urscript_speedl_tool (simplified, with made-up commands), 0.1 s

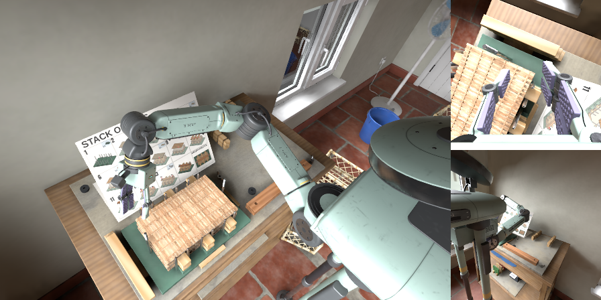R -177 714 371, -6 91 -42, -91 13 40, 50. Base. Camera 891, 8 76 65, 99 -11 0

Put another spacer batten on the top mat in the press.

speedl(in_tool([0.138, 0.070, 0.134, 0.10, -0.45, -1.07]), a=5)
rq_move(149)
set_base([0.000, 0.000, 0.00])
